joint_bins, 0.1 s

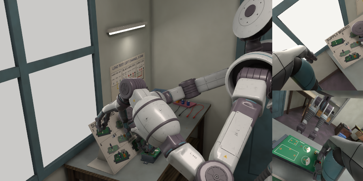R joints 85 1 -85 62 97 -99 -117, 604 166 43, 0 0 -100, -100 1 0, 3, tips 24 42 134, 27 75 136, 9 56 79. L joints 21 60 23 123 61 -89 18, 560 506 342, 0 0 -100, -100 0 0, 119, tips 21 14 152, 30 -130 154, 6 -130 154. Torso joints 495. Base. Camera -128 1399 905, 51 -80 -32, -85 -53 -3

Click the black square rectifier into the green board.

128 128 128 128 128 128 128 10 128 127 128 128 129 128 128 128 128 128 128 128 128 128 128 128 255 128 128 128 128 128 128 128 128 128 128 128 128 128
